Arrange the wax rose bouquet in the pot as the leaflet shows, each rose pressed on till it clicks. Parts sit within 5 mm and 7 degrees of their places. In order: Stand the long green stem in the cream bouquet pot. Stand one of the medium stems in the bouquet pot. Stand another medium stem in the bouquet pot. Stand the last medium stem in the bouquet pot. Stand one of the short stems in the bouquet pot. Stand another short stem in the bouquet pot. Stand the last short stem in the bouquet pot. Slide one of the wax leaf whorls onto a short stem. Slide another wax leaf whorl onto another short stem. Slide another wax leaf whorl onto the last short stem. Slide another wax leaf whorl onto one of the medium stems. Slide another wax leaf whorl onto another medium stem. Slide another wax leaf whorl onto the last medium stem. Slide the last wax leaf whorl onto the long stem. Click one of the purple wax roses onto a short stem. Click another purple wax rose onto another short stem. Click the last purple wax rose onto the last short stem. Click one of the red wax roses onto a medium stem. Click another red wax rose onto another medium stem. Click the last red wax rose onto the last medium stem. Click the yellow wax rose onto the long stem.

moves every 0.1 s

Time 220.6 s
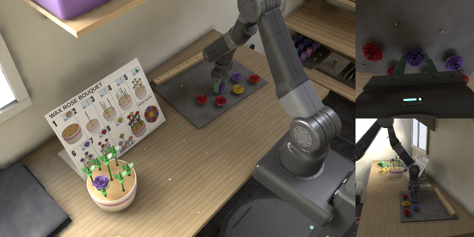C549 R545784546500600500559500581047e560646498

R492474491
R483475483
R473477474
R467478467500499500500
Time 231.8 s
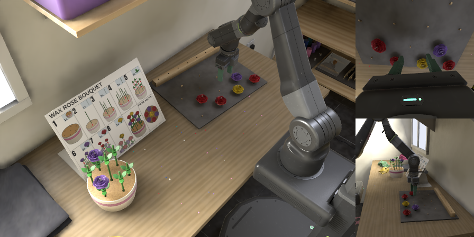C549 R551768550500600500565500576060e568637492

R537511536501502500500
R535511534500502499500
R528508527500502499500
R519505518
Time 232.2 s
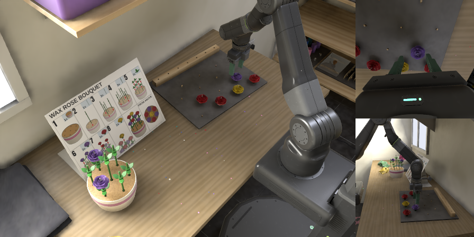C549 R564773564500600499567501574060e574643503

R509502508
R503500502501500500500
hold
hold
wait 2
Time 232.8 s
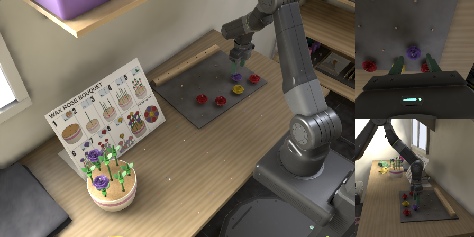C549 R566773565500600500567500574060e575644505

R499499498
R498499498
R498499498
hold
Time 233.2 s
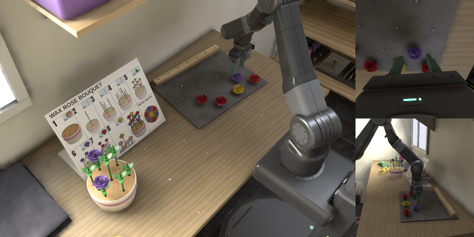C549 R565773565500600500567500574060e575644505

hold
hold
R501505497
R502510495
R502513496
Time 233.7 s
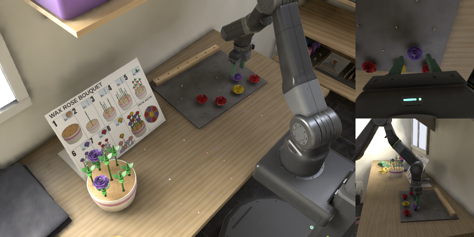C549 R566775564500600500567500574060e575645506

R501513497
R500515498
R500515499
R500512499
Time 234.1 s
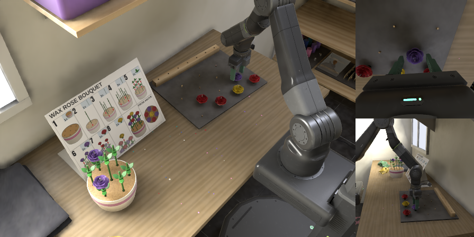C549 R566781564500600500567500574060e573649509

R500507499
R500502498
hold
hold
R500499499500500500482
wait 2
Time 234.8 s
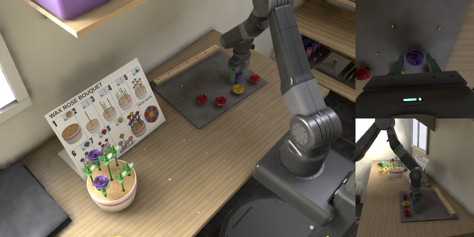C549 R566784564500600500567500574060e573650510

hold
hold
hold
hold
R500499499500500500493
R500499499500500500504
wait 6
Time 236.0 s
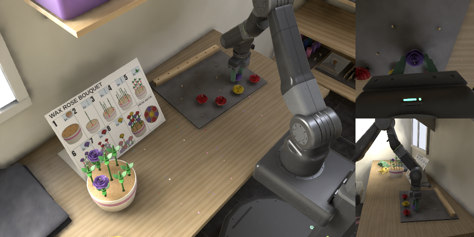C549 R566784564500600500567500574048e573650510

R500490499
R500480498
R495475492
R489476484
